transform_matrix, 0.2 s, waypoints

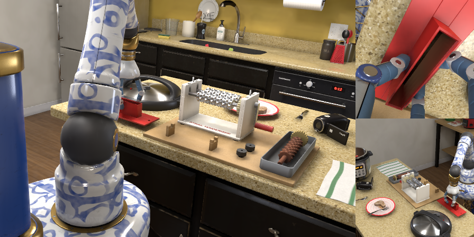R 473 252 56, 0 0 -100, 100 1 0, 34, tips 0 -14 150, 23 20 147, -23 20 147. Base. Camera -429 -481 438, 81 47 -34, 53 -85 8
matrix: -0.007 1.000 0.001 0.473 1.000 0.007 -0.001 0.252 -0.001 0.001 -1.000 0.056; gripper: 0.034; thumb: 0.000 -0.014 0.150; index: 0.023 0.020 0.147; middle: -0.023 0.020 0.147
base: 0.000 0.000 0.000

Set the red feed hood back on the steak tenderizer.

matrix: -0.007 1.000 0.000 0.472 1.000 0.007 -0.001 0.245 -0.001 0.000 -1.000 0.097; gripper: 0.020; thumb: 0.000 0.020 0.127; index: 0.016 -0.004 0.140; middle: -0.015 -0.005 0.140
